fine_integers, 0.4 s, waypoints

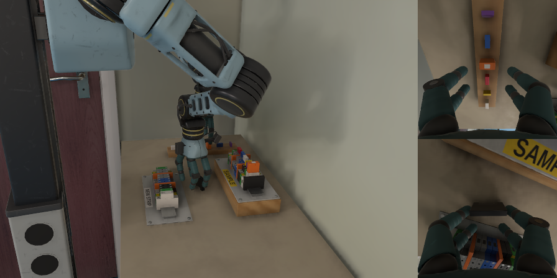R 289 42 30, 0 0 -100, 21 -98 0, 54, tips 18 -33 131, 19 37 131, -19 29 132, -19 -27 131. L 400 266 64, -1 0 -100, -16 -99 0, 66, tips 18 41 131, 19 -41 131, -19 -41 131, -19 42 131. Base. Camera -5 -832 542, 34 86 -39, 94 -35 3
28879,4185,2993,31220,3314,-16,5356,1848,-3324,13138,1857,3652,13147,-1857,2853,13154,-1857,-2702,13121,39990,26649,6379,-31313,2492,92,6589,1831,4124,13141,1857,-4085,13146,-1857,-4069,13137,-1857,4161,13075,0,0,0

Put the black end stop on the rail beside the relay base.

28909,4127,3705,31227,3396,13,3556,1848,-815,12322,1857,-287,11732,-1857,-271,11936,-1857,399,11906,40000,26740,6369,-31367,2309,2,6533,1827,4104,13141,1857,-4049,13146,-1857,-4149,13063,-1857,4126,13075,59,-15,6
